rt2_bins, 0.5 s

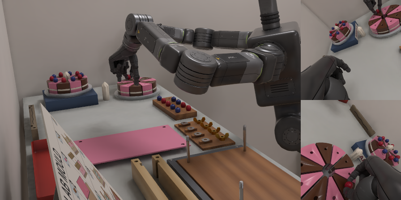R 666 -122 938, 0 0 -100, 41 91 0, 4, tips 15 33 124, 15 60 125, 7 45 63, -10 43 56, -22 42 51. L 515 258 1012, 0 0 -100, -87 49 0, 53, tips 15 -1 124, 15 -93 125, 6 -44 74, -10 -40 66, -21 -39 59. Base. Camera -24 1548 1337, 32 -90 -28, -95 -32 -7

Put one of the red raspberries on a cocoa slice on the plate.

0 128 128 126 128 128 128 239 127 118 130 127 138 131 128 128 128 128 128 128 128 128 128 128 128 128 128 128 128 115 128 128 128 128 128 128 128 128 128 128 128 128 128 128 128 128 128 128
